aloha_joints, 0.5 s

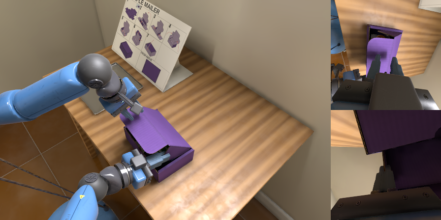R joints -45 -21 91 -90 -50 109, 429 -113 124, 97 -12 -23, 14 99 6, 2. L joints -36 -1 119 -13 -100 117, 425 24 214, 36 1 -93, 93 -9 36, 28. Torso joints 768. Base. Camera 203 -388 774, 41 49 -77, 76 -64 0
[-0.632, -0.025, 2.074, -0.227, -1.745, 2.037, 0.29, -0.777, -0.373, 1.583, -1.572, -0.874, 1.910, 0.02, 0.768, 0.000, 0.000, 0.000]

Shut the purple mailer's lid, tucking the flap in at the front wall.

[-0.598, 0.026, 1.961, -0.153, -1.711, 2.047, 0.59, -0.788, -0.377, 1.583, -1.576, -0.883, 1.925, 0.30, 0.768, 0.000, 0.000, 0.000]
